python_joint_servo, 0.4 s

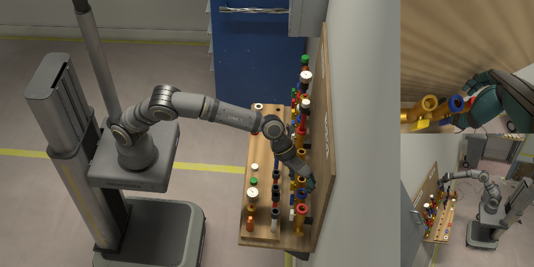R joints 26 35 25 77 -49 44 57, 627 -132 201, 4 -2 -100, 79 -61 4, 46, tips 12 10 104, 20 68 105, 5 69 105. Torso joints 452. Base. Camera 516 -925 1348, -15 64 -76, 99 15 -7
arm.servo_j([0.458, 0.609, 0.444, 1.337, -0.850, 0.765, 0.988])
arm.gripper.move(0.046)
arm.move_thumb(0.012, 0.010, 0.104)
arm.move_index(0.020, 0.068, 0.105)
arm.move_middle(0.005, 0.069, 0.105)
torso.move(0.452)
base.move(0.000, 0.000, 0.000)

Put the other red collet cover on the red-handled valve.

arm.servo_j([0.343, 0.409, 0.463, 1.628, -0.896, 0.756, 1.219])
arm.move_thumb(0.012, 0.009, 0.104)
